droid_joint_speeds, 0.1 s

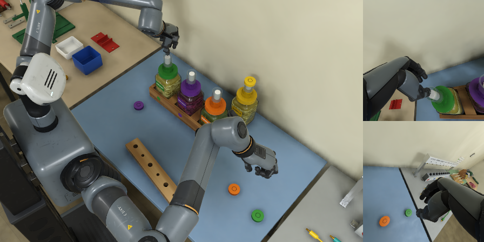R joints 111 112 -101 129 73 -84 82, 500 -419 250, -1 0 -100, 71 -70 -1, 26, tips 17 26 124, 25 68 124, 6 68 125, -13 40 66. L joints 129 67 -112 97 -90 75 -99, 583 157 253, 1 -1 -100, -87 -50 -1, 25, tips 17 -26 123, 25 -67 125, 6 -67 125, -13 -40 66. Torso joints 550. Base. Camera -1 -706 1207, 35 47 -81, 81 -58 1

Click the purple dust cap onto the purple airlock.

[0.00, 0.00, 0.00, 0.00, 0.00, 0.00, 0.00, 0.73, 0.000, 0.000, 0.000, 0.000, 0.000, 0.000, 0.000, 0.000, 0.000, 0.000, 0.000, 0.000, 0.00, 0.00, 0.00, 0.00, 0.00, 0.00, 0.00, 0.74, 0.000, 0.000, 0.000, 0.000, 0.000, 0.000, 0.000, 0.000, 0.000, 0.000, 0.000, 0.000, 0.000, 0.000, 0.000, 0.00]
